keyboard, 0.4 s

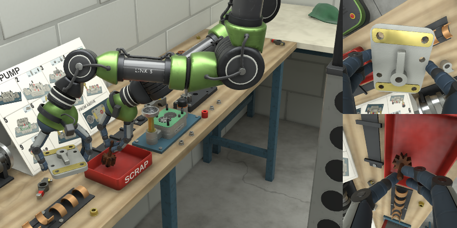R -191 686 1136, -34 94 -4, 89 30 -33, 5, tips 0 -9 146, 12 11 146, -12 17 146. L -273 612 947, 0 100 0, -89 0 -45, 79, tips 0 48 145, 12 -48 147, -12 -47 147. Base. Camera 1578, -2 47 88, 100 3 0

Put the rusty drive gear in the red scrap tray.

R> d15 f11 w2 k2 j11 x5 L> x16
